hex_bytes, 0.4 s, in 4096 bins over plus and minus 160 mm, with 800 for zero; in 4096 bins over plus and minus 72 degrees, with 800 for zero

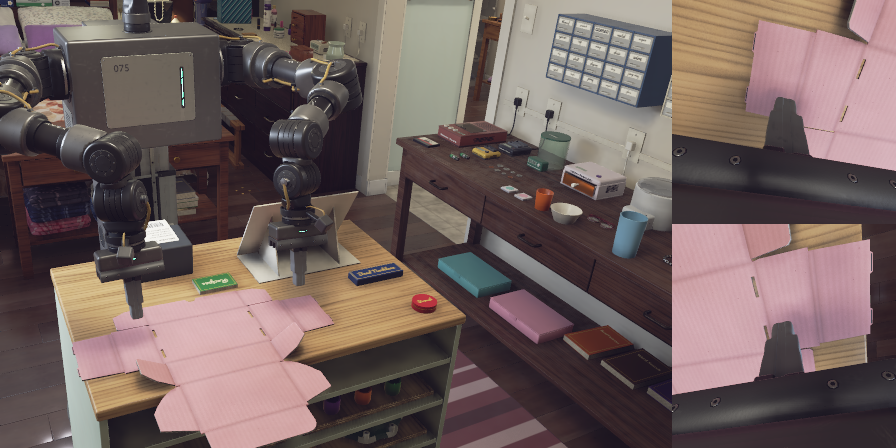R -314 700 1053, 12 98 -17, -88 3 -48, 0. L -25 701 1210, 7 98 -20, -89 -3 -45, 0. Base. Camera 771, 3 43 90, 100 -7 0

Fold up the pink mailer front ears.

5AB8657947B3748804FED5AF79178684E7427F3FFE800800800
